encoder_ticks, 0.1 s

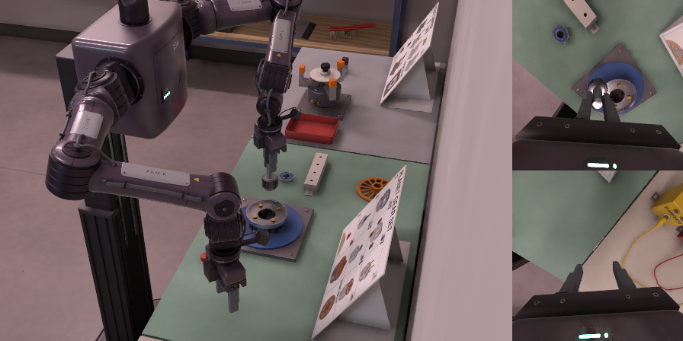R joints 105 74 -121 103 -73 0 -107, 423 -400 194, 0 0 -100, 71 -71 0, 56. L joints 91 41 -111 122 -73 -10 34, 354 139 173, 0 1 -100, 70 -71 0, 19. Torso joints 907. Base. Camera 829 -1369 1289, -26 77 -58, 95 31 -2
3244,2891,668,3224,1221,2048,833,56,3082,2515,789,3441,1221,1930,2440,19,907,0,0,2048

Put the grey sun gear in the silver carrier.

3245,2893,668,3225,1221,2048,833,56,3122,2390,784,3396,1234,1980,2520,9,908,0,0,2048
